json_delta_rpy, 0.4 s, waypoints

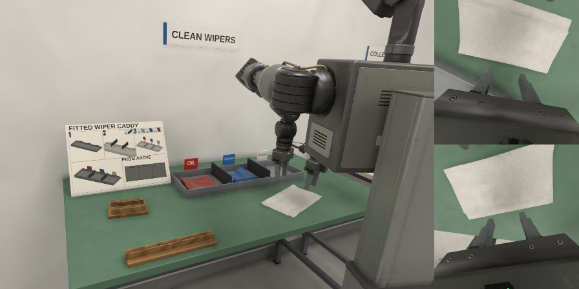R 394 -9 96, 8 7 -99, 64 -77 0, 54. L 500 80 96, -2 -2 -100, -64 77 0, 54. Base. Camera -665 578 583, 94 -16 -28, -15 -99 6

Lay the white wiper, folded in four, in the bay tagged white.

{"right": {"position": {"x": 12.3, "y": 4.8, "z": -82.7}, "rotation": {"roll": 2.0, "pitch": -2.4, "yaw": 0.0}, "grip": 0.60}, "left": {"position": {"x": -2.9, "y": -7.7, "z": -82.8}, "rotation": {"roll": 1.3, "pitch": -1.2, "yaw": -0.5}, "grip": 0.51}}
